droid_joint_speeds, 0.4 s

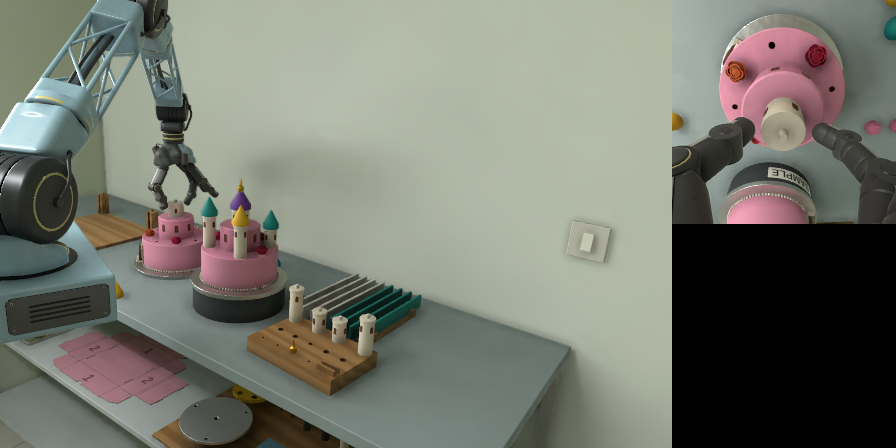R joints -45 47 14 82 -14 53 50, 527 627 207, 2 0 -100, 98 22 2, 56, tips 0 -41 176, 30 124 157, 0 38 178, -30 119 162. Torso joints 654. Base. Camera -15 -955 658, 56 78 -29, 82 -57 6

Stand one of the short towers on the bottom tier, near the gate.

[0.02, -0.12, 0.02, -0.04, 0.04, 0.16, -0.04, 0.66, 0.000, 0.008, 0.000, 0.000, 0.000, 0.000, 0.000, -0.008, 0.003, 0.000, -0.001, 0.003, -0.001, 0.000, 0.000, 0.000]
